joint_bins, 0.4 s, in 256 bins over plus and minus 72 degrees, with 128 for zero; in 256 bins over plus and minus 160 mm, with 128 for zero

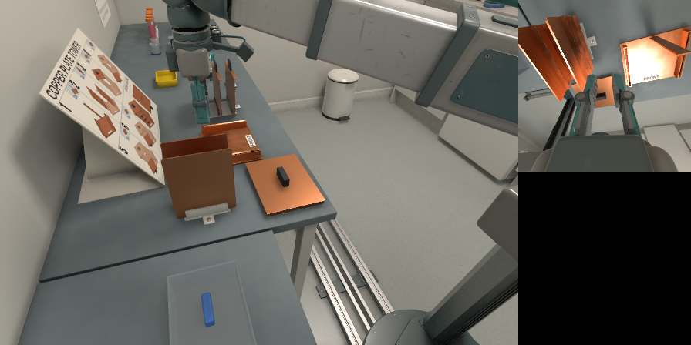R joints 43 98 129 107 1 -99 -32, 551 -467 191, 0 2 -100, -20 -98 -2, 23. Torso joints 629. Base. Camera 583 58 480, -21 -72 -66, -96 28 0

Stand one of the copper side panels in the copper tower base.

122 125 124 125 128 131 120 61 128 128 128 128
